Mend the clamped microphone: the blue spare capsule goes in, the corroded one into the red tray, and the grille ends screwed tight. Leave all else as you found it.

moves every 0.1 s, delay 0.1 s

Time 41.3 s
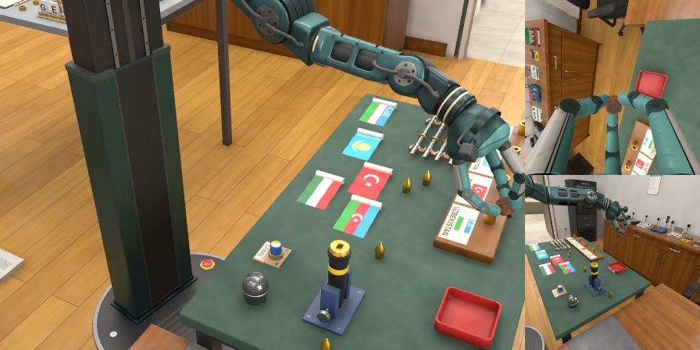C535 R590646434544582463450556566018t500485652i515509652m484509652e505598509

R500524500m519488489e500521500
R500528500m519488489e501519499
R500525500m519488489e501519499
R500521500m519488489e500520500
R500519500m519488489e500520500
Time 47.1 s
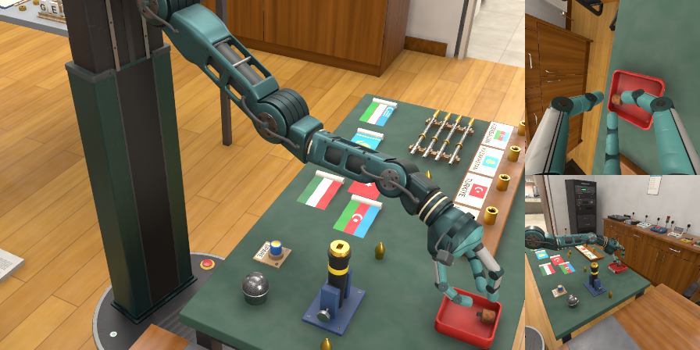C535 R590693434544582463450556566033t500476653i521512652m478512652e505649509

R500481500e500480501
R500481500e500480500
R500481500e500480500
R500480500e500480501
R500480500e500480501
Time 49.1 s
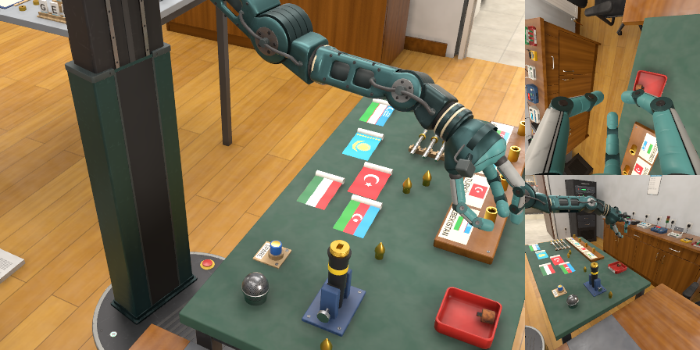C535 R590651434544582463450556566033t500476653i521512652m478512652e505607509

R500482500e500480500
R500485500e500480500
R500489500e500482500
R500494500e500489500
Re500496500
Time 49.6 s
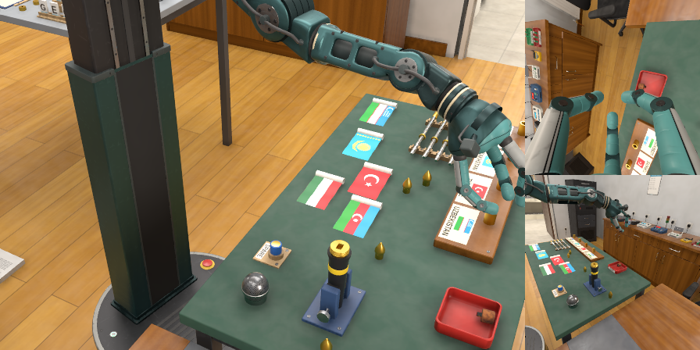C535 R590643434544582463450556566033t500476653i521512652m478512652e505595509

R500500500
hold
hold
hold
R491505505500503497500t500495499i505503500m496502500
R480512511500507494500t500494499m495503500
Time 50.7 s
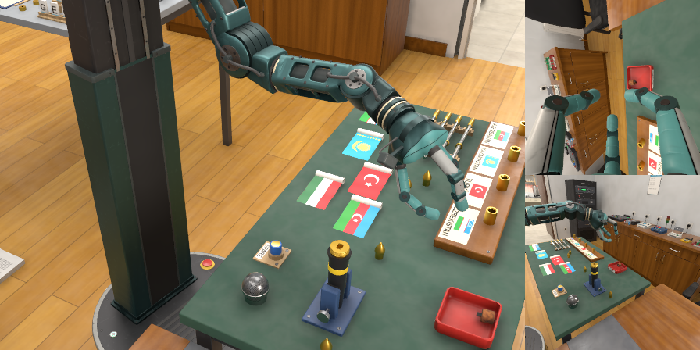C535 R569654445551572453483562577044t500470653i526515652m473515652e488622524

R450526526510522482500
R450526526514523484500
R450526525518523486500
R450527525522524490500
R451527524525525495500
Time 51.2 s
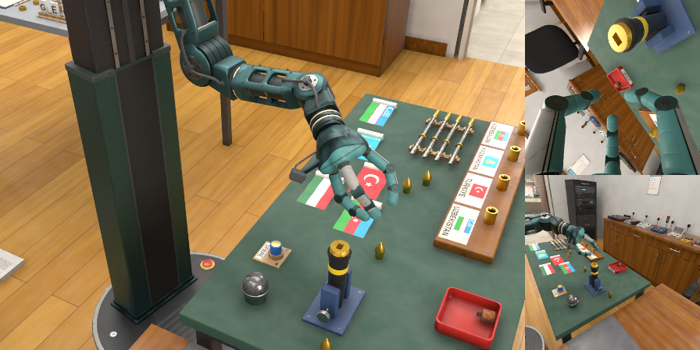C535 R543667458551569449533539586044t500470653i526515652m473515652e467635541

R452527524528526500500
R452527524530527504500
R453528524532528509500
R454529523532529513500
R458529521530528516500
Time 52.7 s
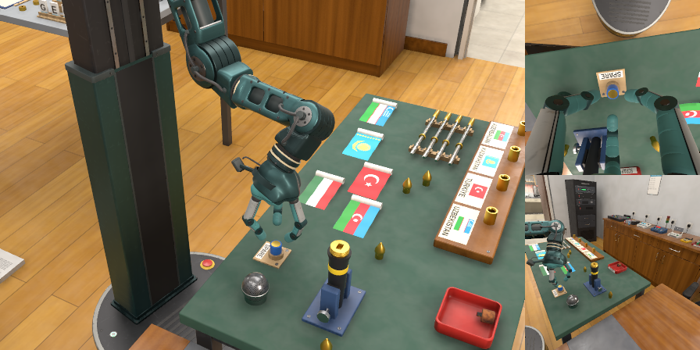C535 R502698479500600500592500540042t500471653i525515652m474515652e472631532

R501518500t500505500i496498500m504498500
R500517500t500505500i496498500m504498500
R500516500t500505500i496498500m504498500
R500510500t500505500i496498500m504498500
Rt500505500i496498500m504497500
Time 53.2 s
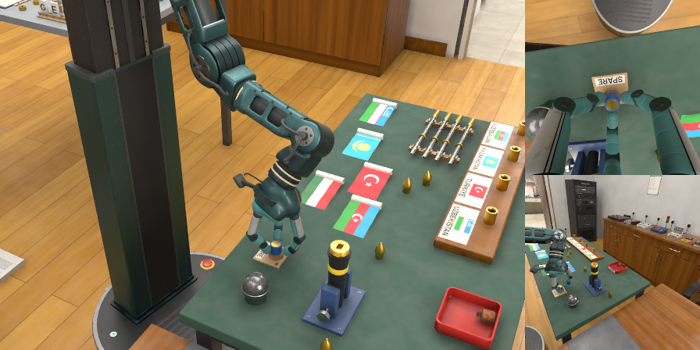C535 R503707479500600500591500540028t500479653i520511652m480512652e474630530

Rt500505500i496498500m504497500
Rt500501500i499499500m504497500
Ri501500500m505497500
R500500500t500502499i499499500m501500500
Rt500509496i491494496m507496496
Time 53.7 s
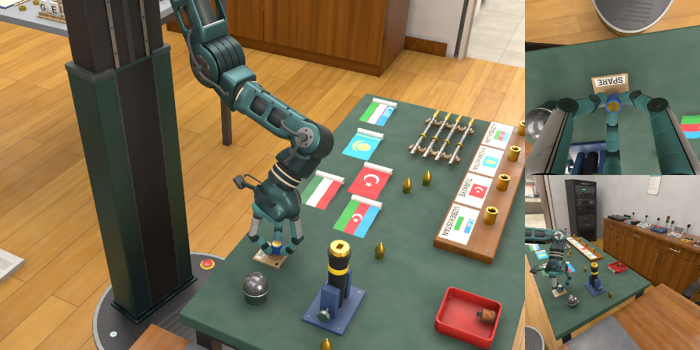C535 R503707479500600500591500540022t500482653i518511653m485509653e474630530

Rt500514494i484490492m512493492
Ri484490491m514492492
hold
hold
R500492500
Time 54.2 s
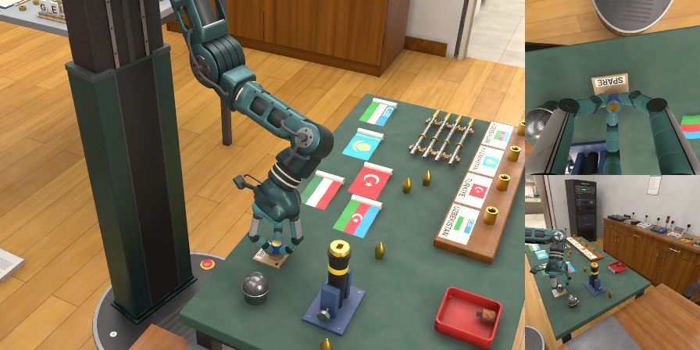C535 R503707479500600500591500540018t500484652i517510652m486508652e474630530

R500484500
R501479499498497499500
R501477499496493498500
R503471496491483495500
R507464491485473492500
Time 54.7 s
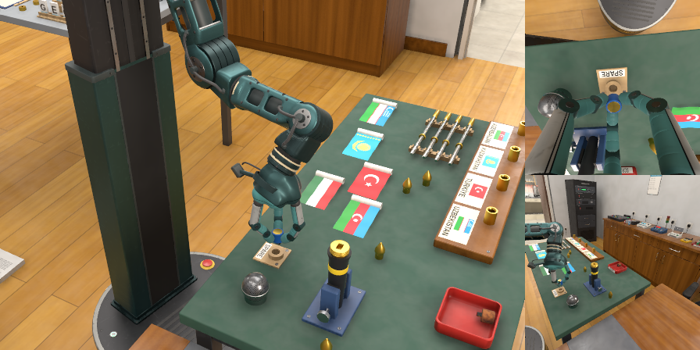C535 R503698479503600496588499547018t500484652i517510652m486508652e471632534

R509461489481467491500t500513494i483489490m515492492
R510461487477465493500t500515493i481488489m517491491
R511462485474464495500t500517492i479487487m518490489
R512463484473466497500i479487487m518490489
R512463484472469499500t500516492i479487487m518490489
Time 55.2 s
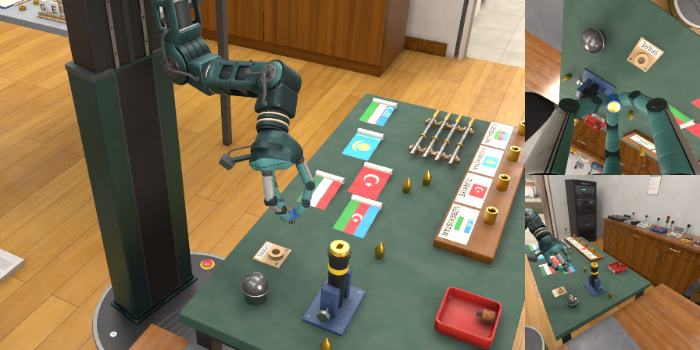C535 R509677471526591467546519587018t500484652i517510652m486508652e456638548

R512464485473472500500i479487487
R511470488479479501500
R508477490485487501500
R504488494492494500500
R501497498t500511495i485490492m513494494
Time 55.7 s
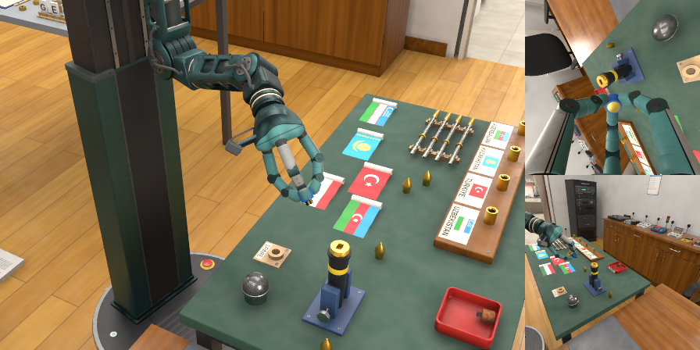C535 R515661464541575448511552584018t500484652i517510652m486508652e448638555

Ri485490492m513494494
Ri485490491m513494493
R501500499500499501500i485490492m513494493
R506499492503497505500i485490492m513494493
R512498484507495511500i485490491m513494493
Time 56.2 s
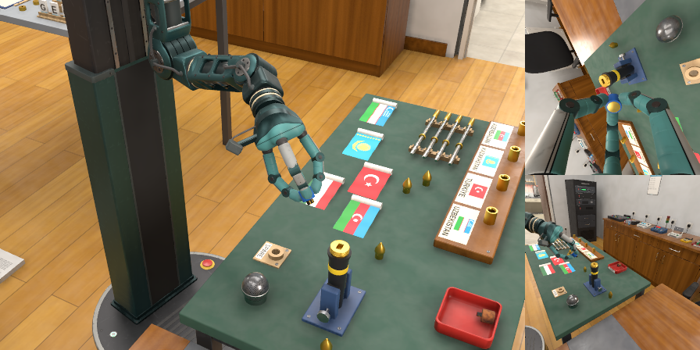C535 R515661463541575449509553584018t500484653i517510652m486508652e448638556

R518496476512491518500t500512494i484489490m514493492
R523495471517487523500t501513494i483489490m515493492
R525495469520483525500t501515492i481488488m517492490
R524497470521481525500t501516492i479487487m519491489
R519503476519483521500i479487487m519491489
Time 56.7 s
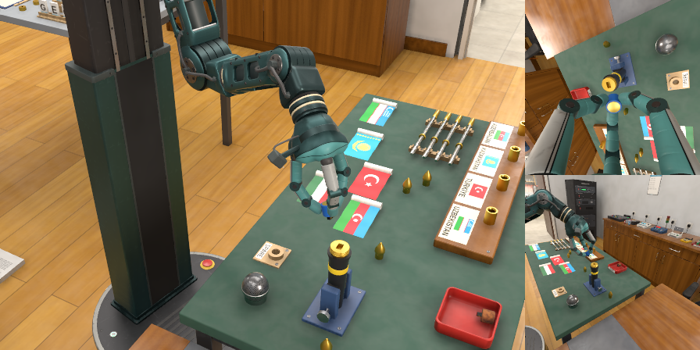C535 R525660450517596479474525593018t500484652i517510652m486508652e468632531

R513508483515487515500i479486487m519491489
R506512491509493508500i479486487m519491489
R501512498t501516492i479486487m519491489
R499508501t501516492i479486487m519491489
R500503501500500500500t501516492i479486487m519491489
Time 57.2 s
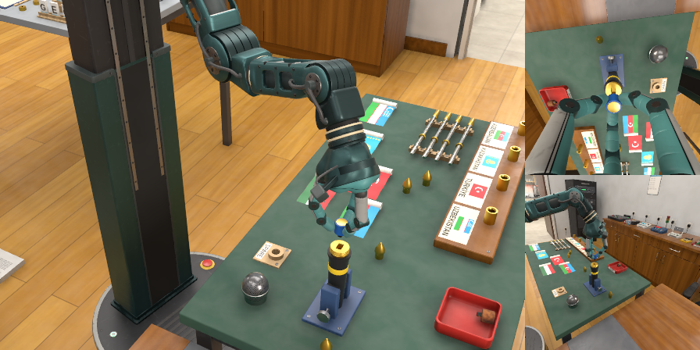C535 R529665445500600500457500590018t500484652i517510652m486508652e482618512

R500500500500500500500t501516492i479486487m519491489
Rt501516492i479486487m519491489
R500501500t501516492i479486487m519491489
R500503500t501516492i479486487m519491489
R501505500t501516492i479486487m519491489
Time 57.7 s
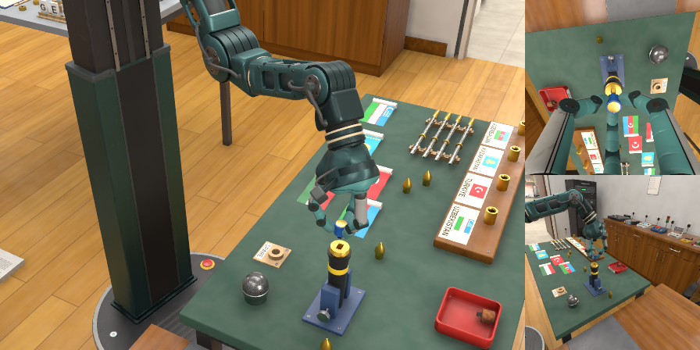C535 R530665445500600500457500590018t500484652i517510652m486508652e482618512

R501508500t501516492i479486487m519491489
R501510500t501516492i479486487m519491489
R500510501t501516492i480486487m519491489
R500508500t501516492i480486487m519492489
R500506500t501516492i479486487m519492489
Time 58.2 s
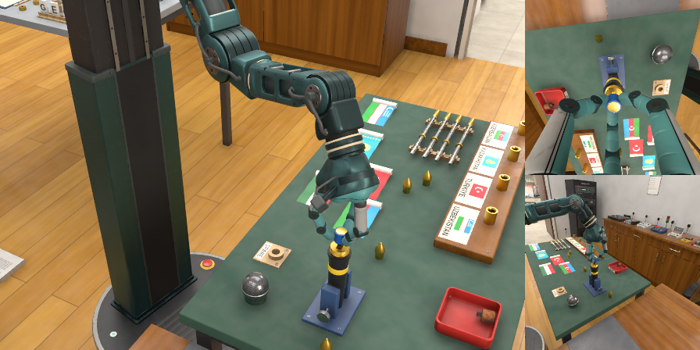C535 R530670445500600500457500590018t500484652i517510652m486508652e482618513

R500505500t501511495i485489492m513495494
R500505500t501511495i485489492m513495494
R500505500t501511495i485489491m513495494
R500505500t501511495i484489491m513495494
R500505500t501511495i484489491m513495494
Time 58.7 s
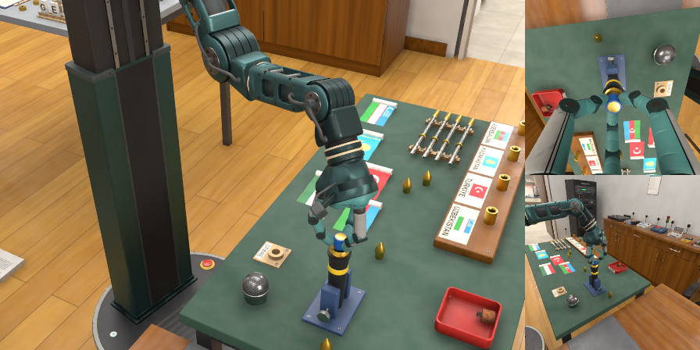C535 R530673445500600500457500590018t500484653i517510652m486508652e481619513

R500504500t501511495i484489491m513495494
R500505500t501513494i483488490m515494492
Rt501515492i481487488m518493490
Rt501516492i479486487m520492489
R500505500t501516492i479486487m519492489
Rt501516492i480486487m519492489
Rt501512494i485489491m515494492
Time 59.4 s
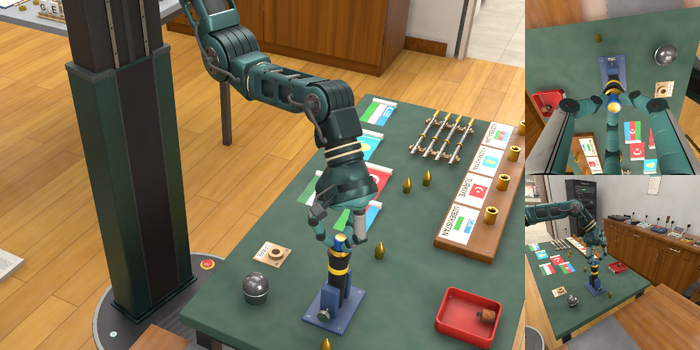C535 R530673445500600499457501590018t500484652i517510652m486508652e482619513

R500503500t500504498i494496498m505498498
R500502500t500499500i500500501m499500500
R500501500t500499500i501501500
R500499500t500498500i501501500m499501500
R500490500t500498500i502501499m498501500
R499481500500501500500t500493500i504503500m495503500
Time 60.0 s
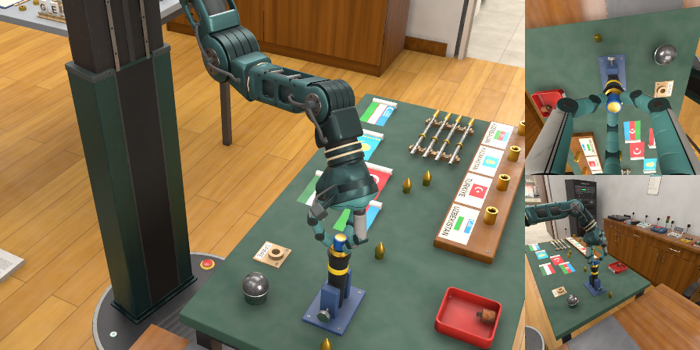C535 R530673445500600500457500590023t500482653i519511653m484509652e481619513

R494477501502502500500t500488500i509505500m490506500
R487480502503503501500t500484500i513508500m486508500
R476492503505505501500t500483500i515509500m484509501
R464507505507507502500t500484500i514508500m485508501
R457520505509508502500t500490500i508505500m490506500
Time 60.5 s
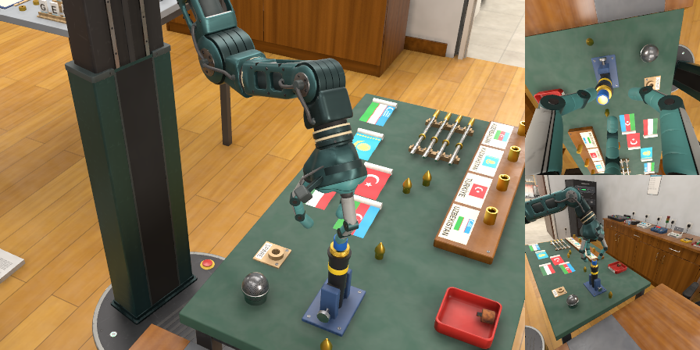C535 R522665446499600505463495593059t500462653i533519653m468518653e480619512

R455528506510509503500
R456533506510509503500
R459536506509509504500
R464537505508508504500
R471536503506506503500
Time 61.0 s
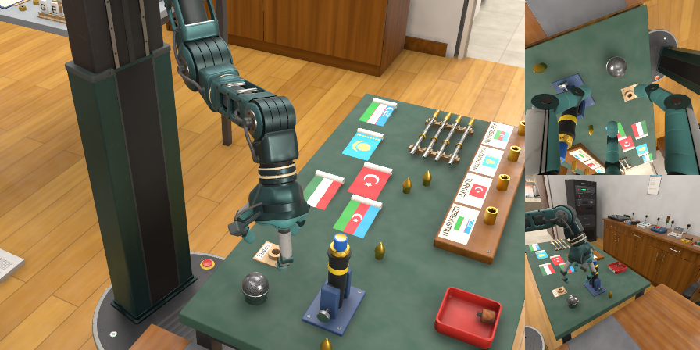C535 R499681450496597523479477595074t500455653i539523653m461523652e470623513

R482531502504504502500
R492523501
R498512500
hold
hold
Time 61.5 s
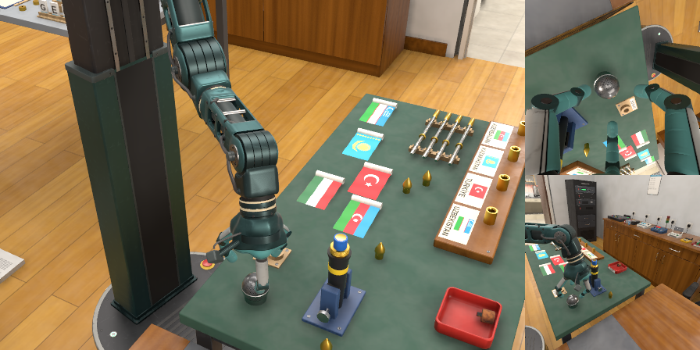C535 R493693451495596528484472595074t500455653i539523653m461523652e467623511

hold
R500507501t500505500i496497500m504498500
R500516501
R500522501t500506500i496497500m504498500
R500523500500501500500t500506500i495497500m504498500
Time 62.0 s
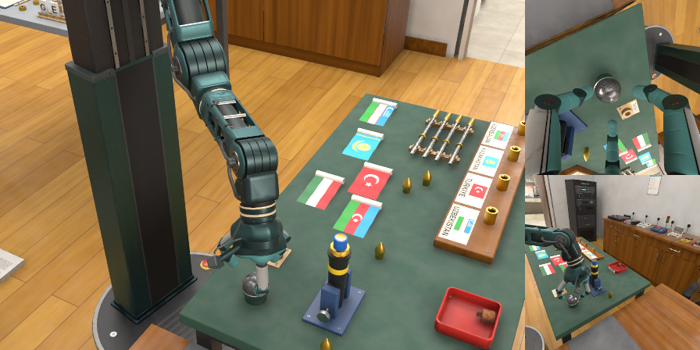C535 R493698451495596528484472595067t500459653i536521653m463521652e467623511

R500522500t500506500i495497500m504498500
R500517500t500506500i495497500m504498500
R500510500t500506500i495497500m504498500
R500503500t500506500i495497500m504498500
Rt500506500i495497500m504498500
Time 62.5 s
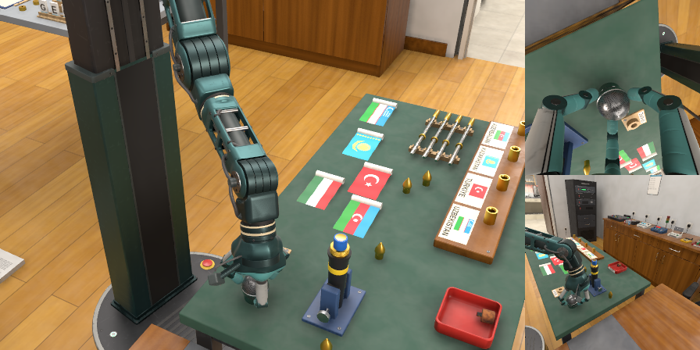C535 R493706451495596528485471595052t500468653i530517653m469518652e469620507

Rt500500499i500500499m504498500
Rt500502499i498499499m501500500
Rt500509497i490494496m508495497
R500500500t500515495i482489493m515491494
Rt500519493i477487490m521488491
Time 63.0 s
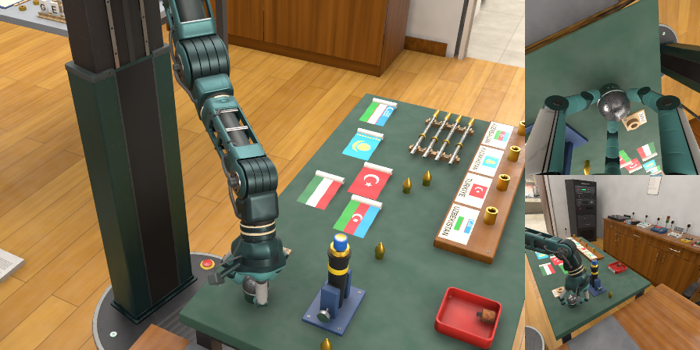C535 R493706451495596528485472595047t500471652i528516652m471517652e468621508

R500498500t500517493
R500490500
R501480500500499500500
R505469499500498500500
R511460498500496500500
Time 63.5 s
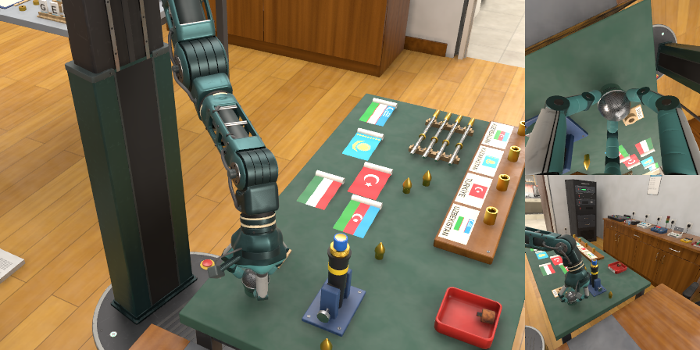C535 R493701451495596528484472595045t500472652i528516652m472516652e468622510

R519453496500494500500
R525452496501493500500
R531452494501492500500
R533454494500492500500
R536455493500492500500
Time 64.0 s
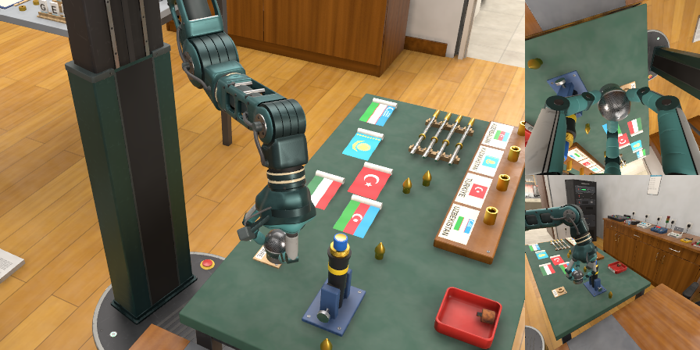C535 R505676449492596527473472592045t500472652i528516652m472516652e472620508

R537457493501491500500
R538461493501491500500
R537468493500492500500
R532481494500494500500
R525494495500495500500
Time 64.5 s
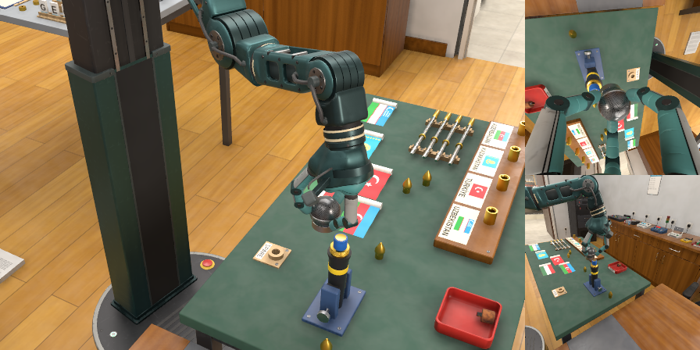C535 R524656445488596525459472587045t500472652i528516652m472516652e486606500

R515507497
R506513499
R500510500t500516494m520490491
Rm520490491
R500500500m520490491
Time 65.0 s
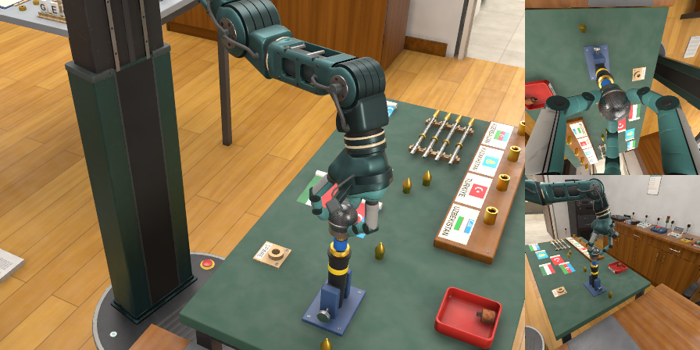C535 R530659444487596525456472585045t500472652i528516652m472516652e490599498

R500500500500499500500m520490492
Rm520490492
Rm520490492
R500500500m520490492
R500502500m520490492
R501505501m521490492
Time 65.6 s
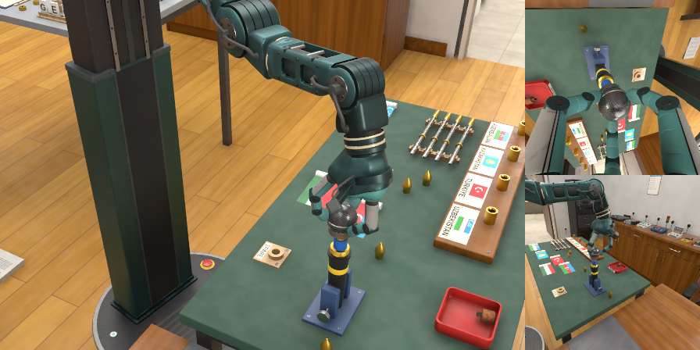C535 R530659444487596525456472585045t500472652i528516652m472516652e490599498

R501509501m521490492
R500511500m521490491
R500511500m521490491
R500511500m521491491
R500510500m521491491
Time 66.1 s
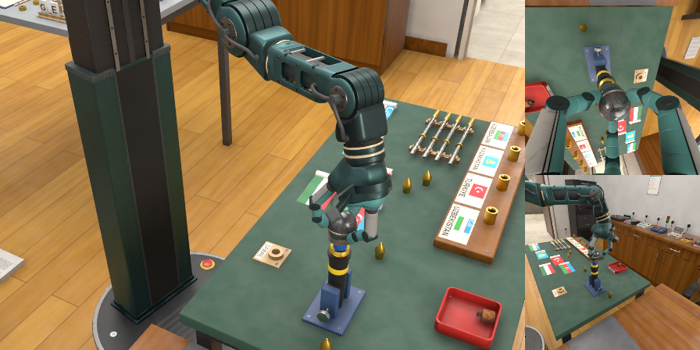C535 R530664444487596525456471585045t500472652i528516652m472516652e491599497

R500509500m521491491
R500507500m521491491
R500506500m521491491
R500506500m521491491
R500505500m521491491
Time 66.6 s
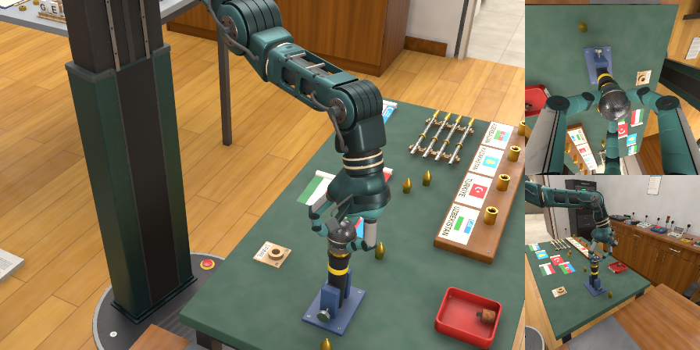C535 R530669444487596525456472585045t500472652i528516652m472516652e491598497

R500504500m521491491
R500504500m521491491
Rm521491491
Rm521491492
Rm521491491
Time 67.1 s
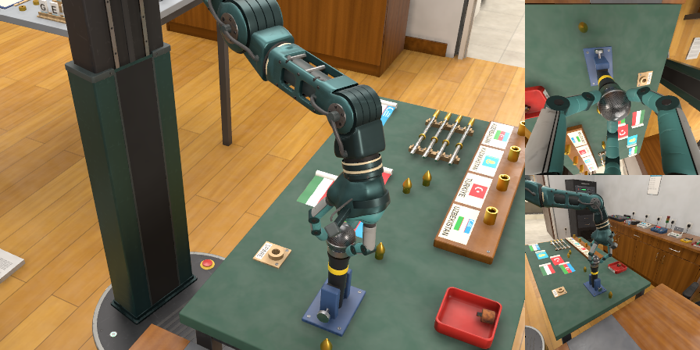C535 R530670444487596525456472585045t500472652i528516652m472516652e491597496

Rm521491492
R500502500500502500500m521491492
R499502500500510500500m521492492
R499502500500520500500m521492491
R498502500500531500500m521492491
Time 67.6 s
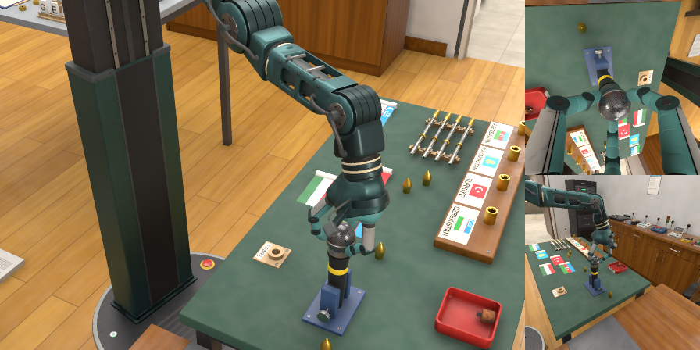C535 R530670444489596526460472587045t500472652i528516652m472516652e491597497

R497502500500540500500m521492491
R497502501501549500500m521492492
R497502501501556500500m521492492
R497502502500560500500m521492492
R498502503500561501500m521492492
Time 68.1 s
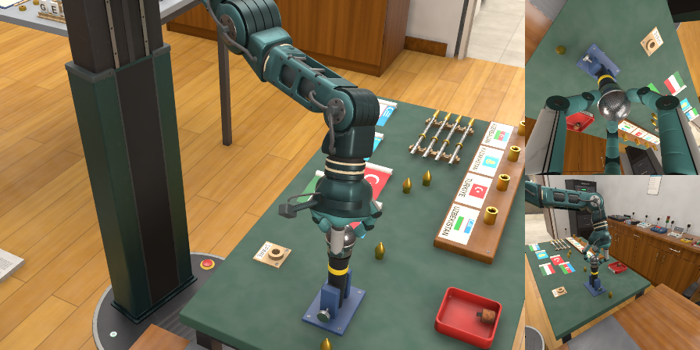C535 R529670444510596527532471590045t500472652i528516652m472516652e491597496

R499502504500561501500m522492491
R500502504500561500500m522492492
R501502504500560500500m521492492
R502502504501560500500m521492492
R503502503501561500500m521493492
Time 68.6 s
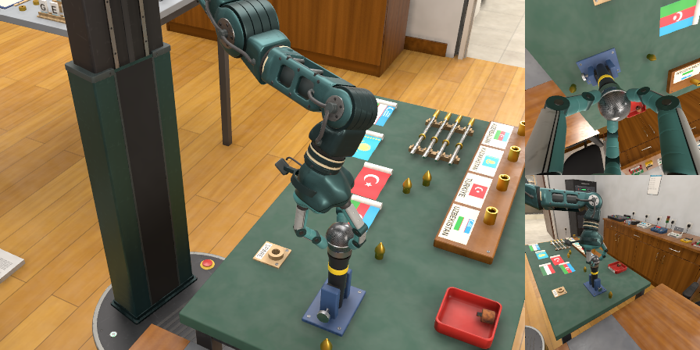C535 R528670445528596503595471513045t500472652i528516652m472516652e490599498

R503502503501561500500m522493492
R504502502500561500500m521493492
R505502501500560500500m522493491
R505502501500560499500m521493492
R505502500500561499500t501516494m522493491
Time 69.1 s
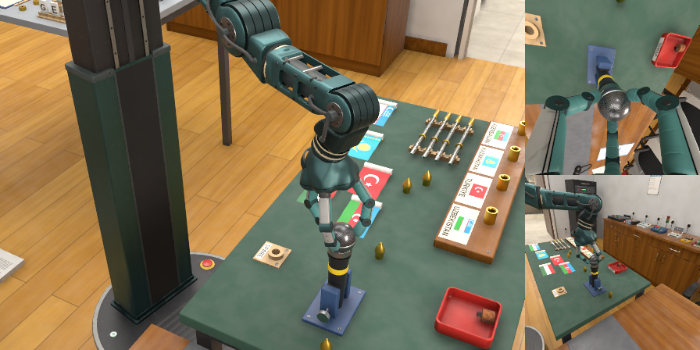C535 R528671446515596476555472421045t500472652i528516652m472516652e491599498

R505502498500561499500t501516494i478487490m522493491
R505502497500561499500t501516494i478487490m522493491
R505502497500560499500t501516494i478487490m522493491
R504502496500560499500t501516494i478487490m522493491
R503502495500560499500t501516494i478487490m522493491
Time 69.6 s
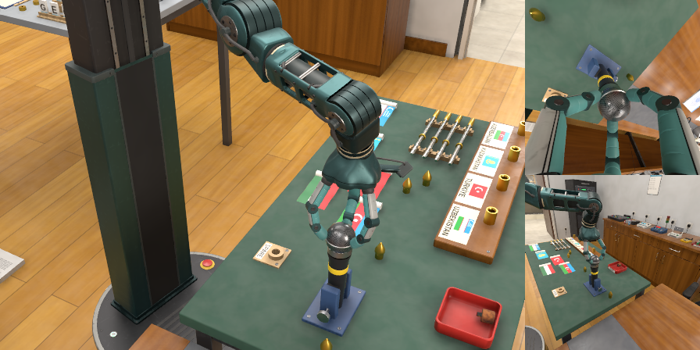C535 R530671446486596475454471416045t500472652i528516652m472516652e491598498

R502502495500561499500t501516494i478487490m522493491
R501502495499561500500t501516494i478486490m522493491
R500502495499560500500m522493491
R499502495500560500500t501516494m522493491
R498502495500558499500i478487490m522493491
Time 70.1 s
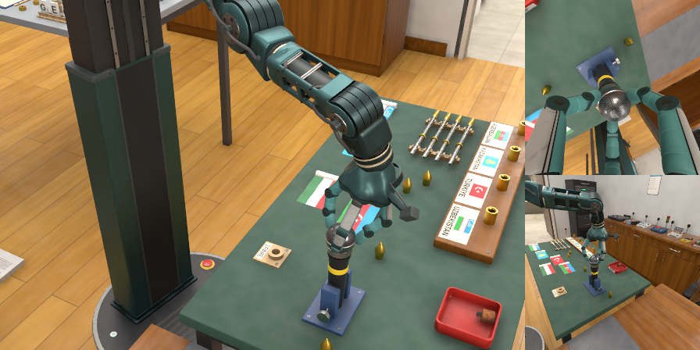C535 R531671445471596504405471513045t500472652i528516652m472516652e492596496

R498502496499548500500t501516494i478487490m522493491
R499502498499534500500t501515494m522493491
R499502499499518500500t501515494i478487490m522493491
R500502499i479487491m522493492
R500502499500501501500m522493492
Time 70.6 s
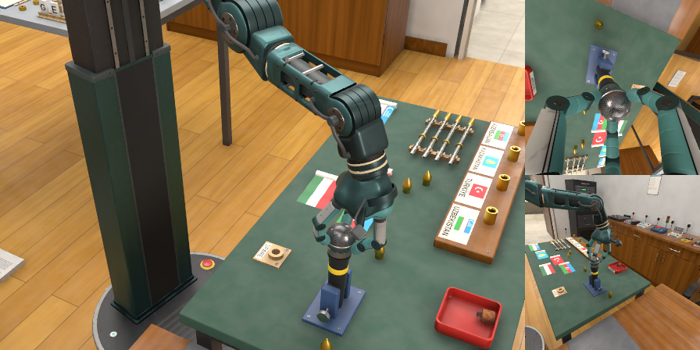C535 R530671444480596520431472567045t500472652i528516652m472516652e491597497

Rm522493492
Rt501515494i478487490m522493491
R500500499500500500500i478487491m522493492
Rt501515495m522493492
Ri478487490m522493491
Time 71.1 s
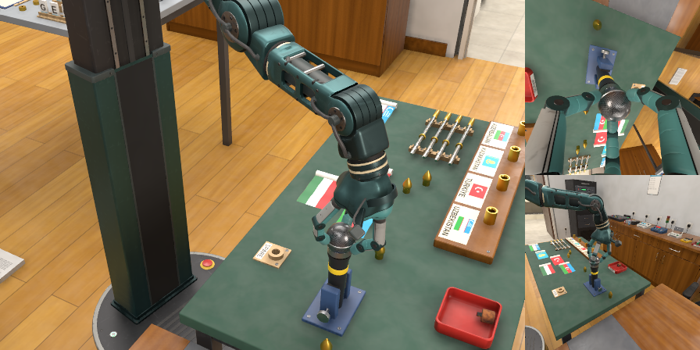C535 R530671444480596520432472568045t500472652i528516652m472516652e492596496

Rt501515495i477486490m522493492
Rt501513495i480488492m518493493
R500501500500498500500t500505498i492495497m508498498
R500502500500497500500t500499500i501500500m499500500
R500502500500497500500t500499500
R500501501500496500500t500498500i501501500m499501500
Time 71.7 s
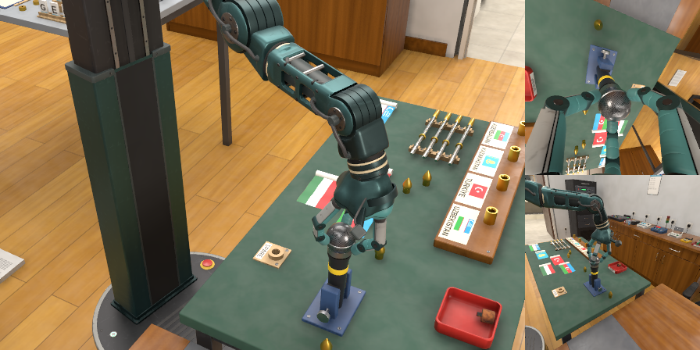C535 R530671444480596519431472566048t500471652i529517652m471517652e491597496

R499501502500488500500t500498500i501501500m499501500
R499501502500477501500t500495500i503502500m497502500
R499500502500463501500t500491500i505503500m495503500
R500498503501451500500t500493500i503502500
R500499503501445500500m499501500
